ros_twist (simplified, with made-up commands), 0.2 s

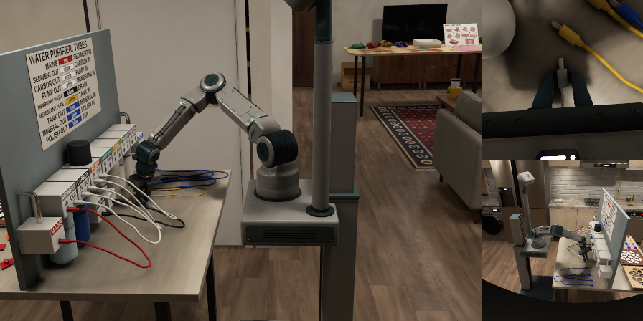R 582 -120 15, 26 -25 -93, -69 -72 0, 24. Base. Camera 22 1564 768, 10 -94 -33, -100 -9 -4

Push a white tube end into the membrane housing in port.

twist: {linear: {x: 0.001, y: 0.001, z: 0.002}, angular: {x: 0.00, y: 0.00, z: 0.00}}
gripper: {position: 0.000}
cmd_vel: {linear: {x: 0.000, y: 0.000}, angular: {z: 0.00}}
